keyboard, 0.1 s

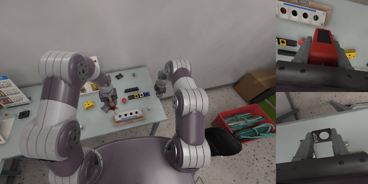R 167 802 531, 0 100 1, 23 1 -97, 41. L -168 669 373, 0 100 0, -97 0 -25, 46. Base. Camera 890, 0 82 57, 100 0 0

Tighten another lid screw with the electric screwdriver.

R> x10 L> r4 x10
